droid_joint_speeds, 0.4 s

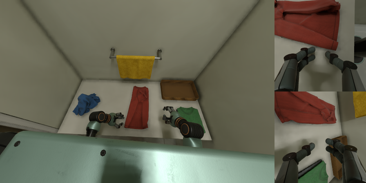R joints -36 -5 138 14 -66 -6, 359 -170 173, 60 25 -76, 80 -8 60, 28, tips 0 -23 145, 12 22 146, -12 22 146. L joints -27 5 115 32 -76 3, 312 148 47, 19 -46 -87, -98 -13 -15, 25, tips 0 22 146, 12 -21 146, -12 -21 146. Torso joints 842. Base. Head 5 57. Camera 120 7 790, 54 5 -84, 9 -100 0

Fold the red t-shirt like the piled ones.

[0.00, 0.00, 0.00, 0.00, 0.00, 0.00, 0.77, 0.000, 0.000, 0.000, 0.000, 0.000, 0.000, 0.000, 0.000, 0.000, -0.07, -0.28, -0.10, -0.02, 0.13, -0.21, 0.80, 0.000, 0.000, 0.000, 0.000, 0.000, 0.000, 0.000, 0.000, 0.000, 0.000, 0.000, 0.000, 0.000, 0.00, 0.00]
